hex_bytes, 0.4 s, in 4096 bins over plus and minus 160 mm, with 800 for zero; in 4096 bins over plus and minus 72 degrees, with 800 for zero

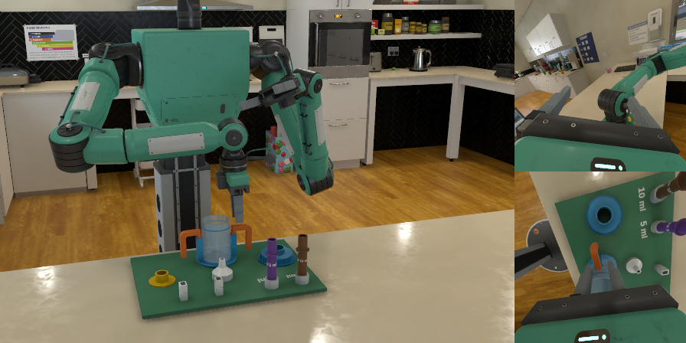R -51 504 1346, 5 100 2, 24 0 -97, 30. L 6 218 1399, -60 7 -79, -70 43 57, 110. Base. Camera 1515, 0 28 96, 100 0 0

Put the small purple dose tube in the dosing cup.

8AFB5565D75AAC0A0B8C680480580B800800800000800800800
